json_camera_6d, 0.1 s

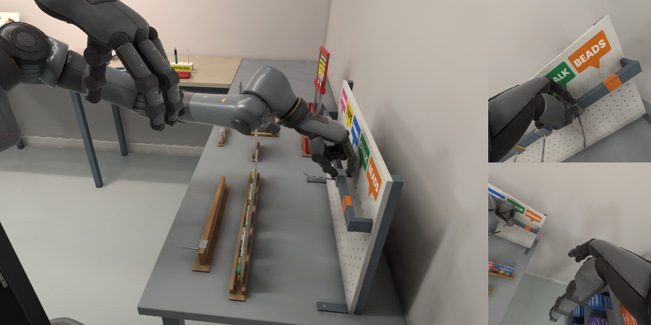R -134 -74 402, -1 85 53, 92 21 -32, 96, tips 17 -13 122, 29 106 123, 6 107 125, -18 107 121. L 187 16 712, 22 85 48, -97 14 19, 0, tips 27 -49 119, 26 -79 126, 6 -35 77, -12 -33 68. Base. Camera 638, 1 -85 -53
{"right": {"position": [-0.134, -0.074, 0.402], "rotation": [0.387, -0.486, 0.784, 0.922, 0.214, -0.323], "gripper": 0.096, "thumb": [0.017, -0.013, 0.122], "index": [0.029, 0.106, 0.123], "middle": [0.006, 0.107, 0.125], "ring": [-0.018, 0.107, 0.121]}, "left": {"position": [0.187, 0.016, 0.712], "rotation": [-0.097, 0.510, -0.854, -0.971, 0.141, 0.195], "gripper": 0.000, "thumb": [0.027, -0.049, 0.119], "index": [0.026, -0.079, 0.126], "middle": [0.006, -0.035, 0.077], "ring": [-0.012, -0.033, 0.068]}, "base": [0.000, 0.000, 0.000]}

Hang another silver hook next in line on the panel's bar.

{"right": {"position": [-0.134, -0.074, 0.402], "rotation": [0.386, -0.486, 0.784, 0.922, 0.213, -0.322], "gripper": 0.096, "thumb": [0.017, -0.013, 0.122], "index": [0.029, 0.106, 0.124], "middle": [0.006, 0.107, 0.125], "ring": [-0.018, 0.107, 0.121]}, "left": {"position": [0.187, 0.016, 0.712], "rotation": [-0.097, 0.510, -0.855, -0.971, 0.140, 0.194], "gripper": 0.000, "thumb": [0.028, -0.039, 0.123], "index": [0.027, -0.085, 0.126], "middle": [0.006, -0.035, 0.077], "ring": [-0.013, -0.034, 0.068]}, "base": [0.000, 0.000, 0.000]}
